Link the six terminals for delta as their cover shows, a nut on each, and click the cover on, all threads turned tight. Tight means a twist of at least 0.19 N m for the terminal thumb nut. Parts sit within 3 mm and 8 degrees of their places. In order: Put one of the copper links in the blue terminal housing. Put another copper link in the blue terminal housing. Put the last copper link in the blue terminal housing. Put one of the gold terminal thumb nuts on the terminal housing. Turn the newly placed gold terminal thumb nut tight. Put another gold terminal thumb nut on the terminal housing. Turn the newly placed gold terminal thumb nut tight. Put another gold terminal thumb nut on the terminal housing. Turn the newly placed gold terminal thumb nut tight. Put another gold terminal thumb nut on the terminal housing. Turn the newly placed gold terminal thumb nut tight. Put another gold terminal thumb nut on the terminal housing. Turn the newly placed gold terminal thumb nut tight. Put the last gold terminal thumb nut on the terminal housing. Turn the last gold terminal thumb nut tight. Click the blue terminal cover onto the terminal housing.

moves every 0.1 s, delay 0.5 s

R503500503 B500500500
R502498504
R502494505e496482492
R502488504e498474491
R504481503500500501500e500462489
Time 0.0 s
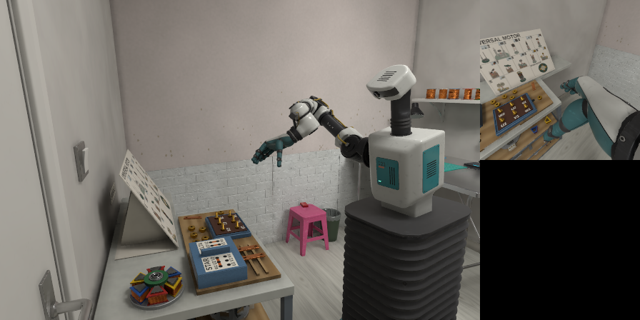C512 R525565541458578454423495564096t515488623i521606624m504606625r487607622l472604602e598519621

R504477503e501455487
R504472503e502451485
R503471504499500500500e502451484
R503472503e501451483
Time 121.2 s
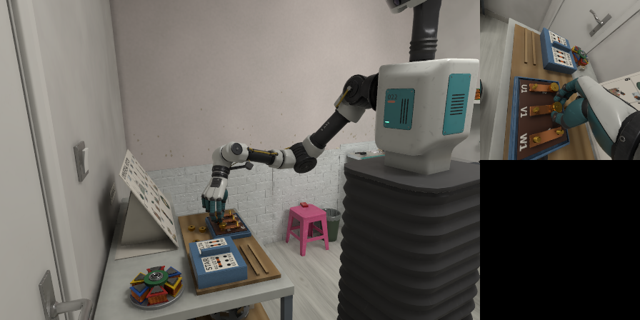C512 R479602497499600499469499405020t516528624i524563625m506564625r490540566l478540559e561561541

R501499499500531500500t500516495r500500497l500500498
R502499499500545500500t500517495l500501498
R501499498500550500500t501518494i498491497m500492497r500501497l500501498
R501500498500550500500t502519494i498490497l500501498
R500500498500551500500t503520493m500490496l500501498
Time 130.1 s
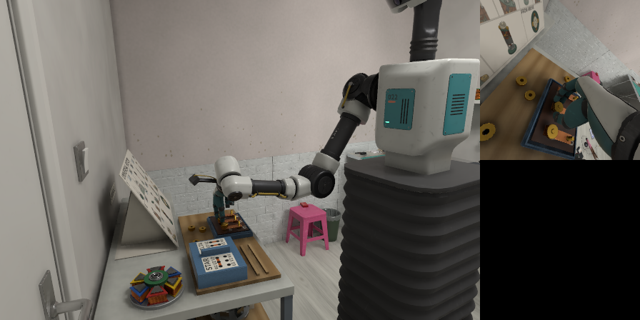C512 R480603497500600500483500599022t510528624i525563624m507568625r490542556l478541551e562570491

R463505495500494500500r500500502l500500502
R475514497500495501500r500500502l500500502
R490515498r500500502
R498507499r500500502
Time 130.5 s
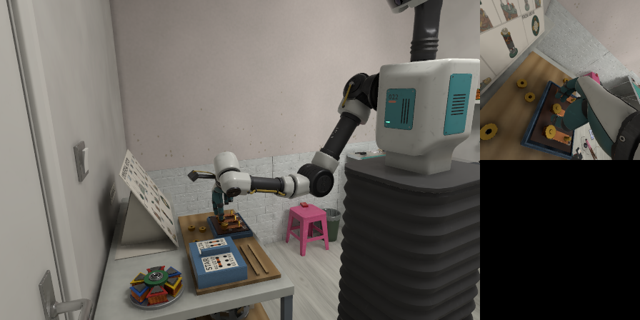C512 R478599497500600500482500598036t514521624i524572625m506572625r490541561l478540555e559568490

R501500499l500500501
hold
hold
R501509500l501499501
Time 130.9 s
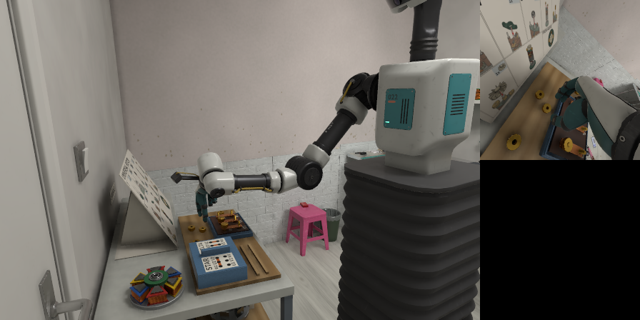C512 R465600495501600500475501597034t515522624i524572625m506572625r490541564l478540558e550561487

R501518500
R502521500
R501515499t500505500i500495500m500494500
R501507499t500501500i500499500m500499500
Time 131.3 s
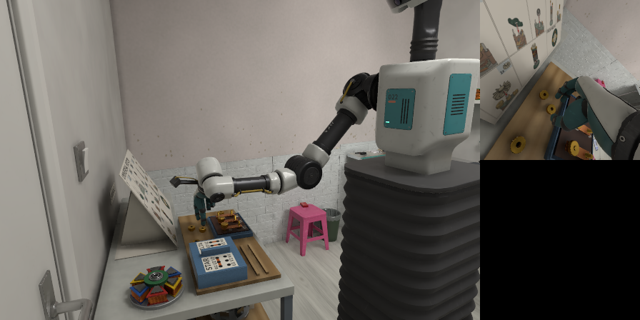C512 R464603495500600500474500597034t515522624i524572625m506572625r490541566l478540559e549561487

Rt501505499i500498500m500498499r500500499l500501499
Rt500504500i500496500m500495500r500500501
Rt500503500i500496500m500496500
Rt500502500i500496500m500496500r500500501l500500501
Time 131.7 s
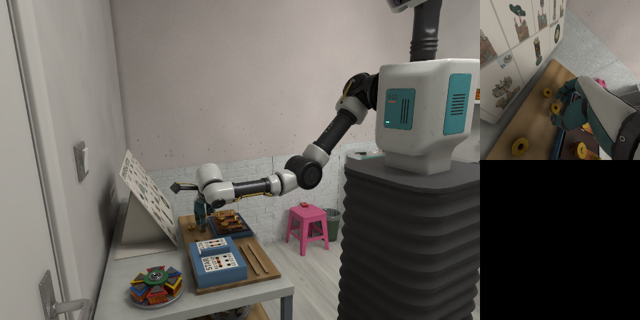C512 R464608495500600500474500597034t515522624i524572625m506572625r490541566l479539560e550561487

Rt500503500i500496500m500495500
Ri500496500
Rt500499500i500501500m500500499
R502495500t500504499i500500499m500499499r500500498l500500499
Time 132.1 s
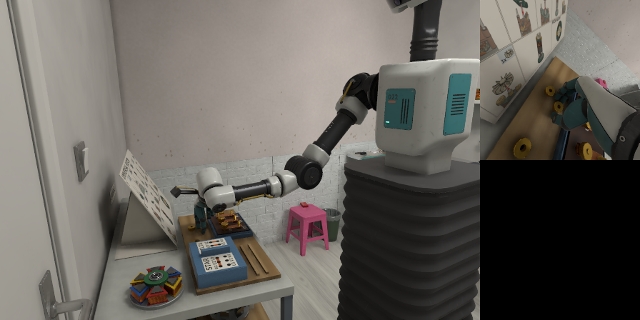C512 R463611495500600500474500597026t515527624i524568625m506568625r490541565l479539559e550561487

R502490500t501509497i499498499m500497498r500500497l501500497
R502479500500498500500t501510498i499496499
R503471500500494500500m500495498r500500497l501500497
R506468500500482500500t500505499m500496499r500500497
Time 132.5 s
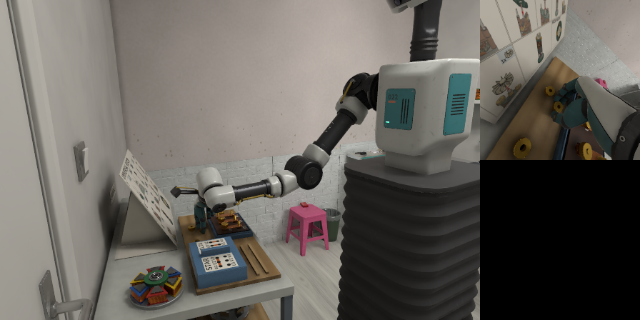C512 R463611495500600500474500597020t515528624i524563625m506563626r490540566l479539560e550561487

R511470501500468500500r500500497l500500498
R515477503500455500500r500500497l500500498
R517484503500449500500t500507498l500500498
R517489503501445501500t500508498m500496498r500501497l500501498
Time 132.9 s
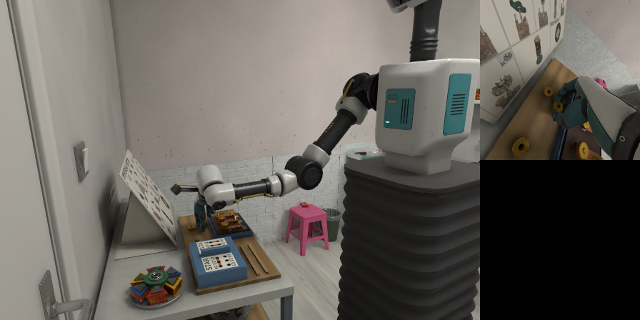C512 R464608495500600500473500596018t516530623i523563625m506564625r490540564l479539558e550561487

R517492502501444501500t500509498i500496499m500495498l500501498
R517495502500443501500r500501498l500501498
R517496502500443500500t500510497r499501498l500501498
R517497502500443500500i499496499m499494498
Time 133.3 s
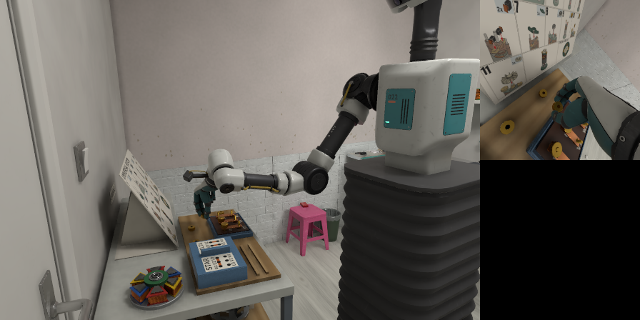C512 R467597496500600499441501581018t516530624i523563625m506564625r490540561l479540555e558568494

R517498502500444500500
R517498502499444500500t500509498r500502499
R517498503499444499500
R517498503499444499500
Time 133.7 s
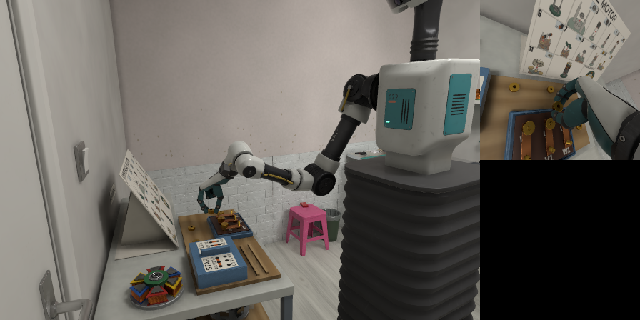C512 R473595497500600500402500520018t515530624i524562625m507563625r490541558l479541552e569575513

R516498503500444499500
R516498503500443500500
R515498503499444500500
R515498503499446499500
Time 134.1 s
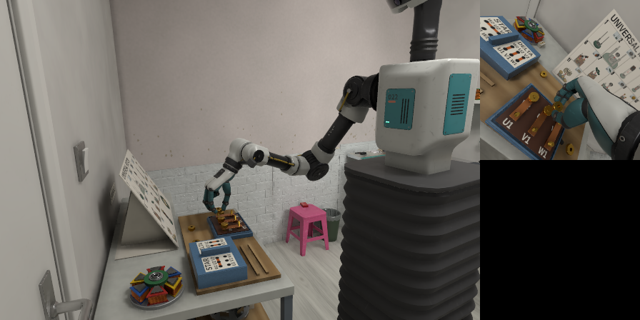C512 R479594498499600501415500447018t515530624i523563625m506563625r490542556l478541551e571567541

R515499502500448499500
R512502501500457499500
R509506501500468499500
R506505501500482499500
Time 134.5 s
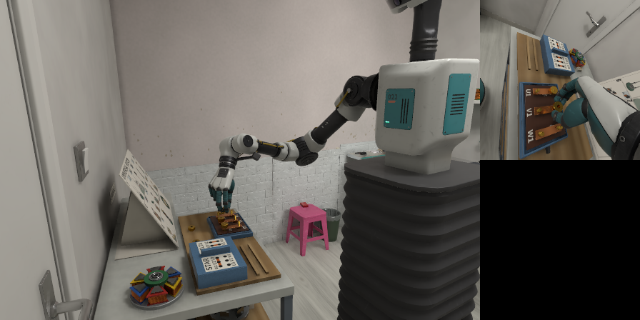C512 R486594499499600501474501404018t515530624i523562625m506563625r490543556l478541551e564556550

Rt499508498m500496499
R501499500t499506498i500497499m500497499
hold
hold
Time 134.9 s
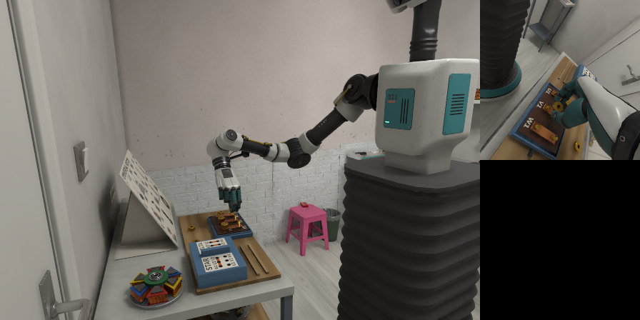C512 R491595500499600500540500408018t515530624i523562625m506563625r490543556l478541551e555557540

R502501499
R502503500
R502504500
R502503500
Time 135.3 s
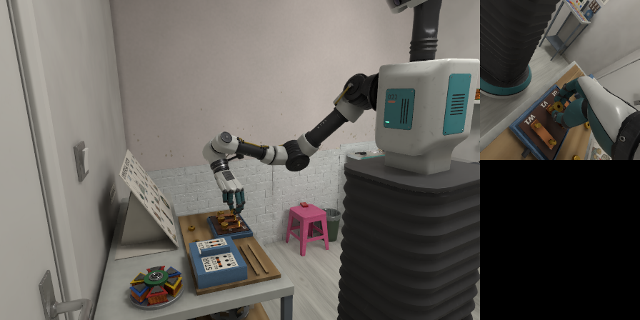C512 R492597501499600499554500416018t515530624i524562625m506564625r490543556l478541551e553558536

R502503499
R501503499
hold
hold
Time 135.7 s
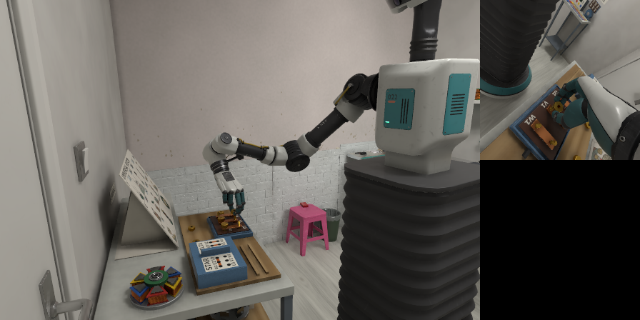C512 R492598501500600499554500416018t514530624i524562625m506563625r490543556l478541551e553558535

hold
R501501500
R501503500
R501505499
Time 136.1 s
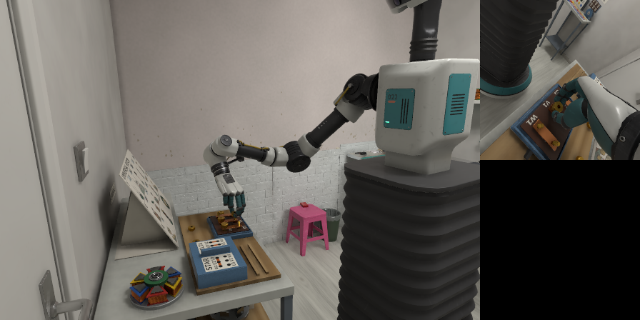C512 R493600501500600499553500415018t514530624i524562625m506563625r490543556l478541551e553559535

R501504499500504500500
R501502499501523500500
R501500500501543500500
R502500500500555500500t501508498m500495498
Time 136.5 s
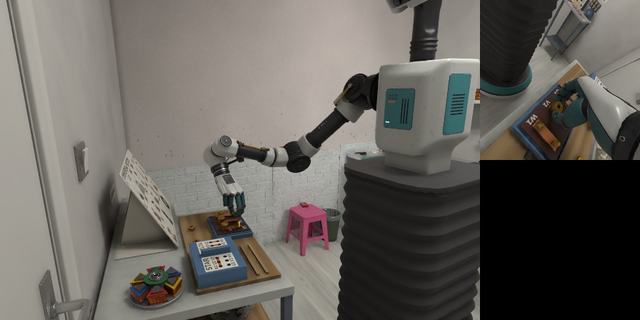C512 R493600501500600499553500415018t514530624i524562625m506564625r490543556l478541551e553559535

R502500500499557501500t501510498i499496499m500494498
R501500499499555501500
R501500498499553500500i499495499
R501500498499552500500
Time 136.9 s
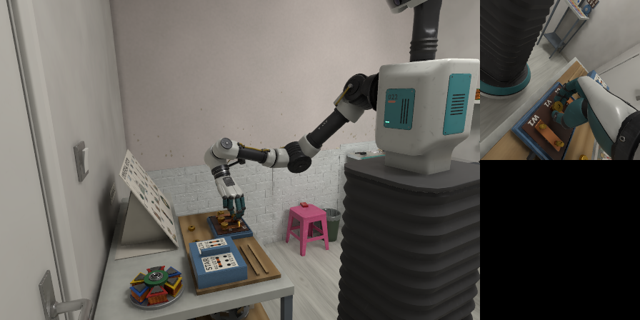C512 R493602501500600500545500411018t515530624i524562625m506563625r490543556l478541551e555559537

R501500498500551500500
R501500498500552500500
R500500498500554500500
R500500499500556500500
